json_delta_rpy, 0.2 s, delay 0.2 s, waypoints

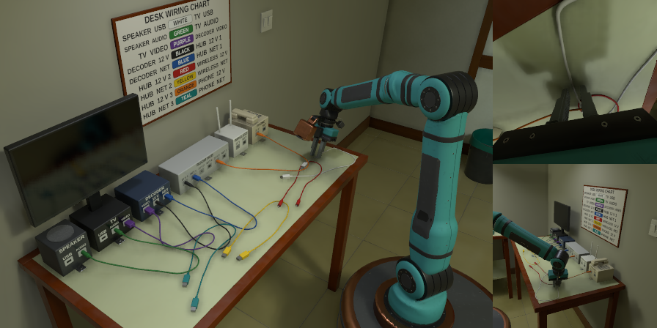R 313 -518 17, 27 22 -94, -63 78 0, 21. Base. Camera 723 928 915, -8 -84 -54, -100 9 0

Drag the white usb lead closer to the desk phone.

{"arm": {"position": {"x": 0.0, "y": 0.5, "z": -1.3}, "grip": 0.00}, "base": {"forward": -0.2, "left": 0.1, "turn_left": 0.0}}
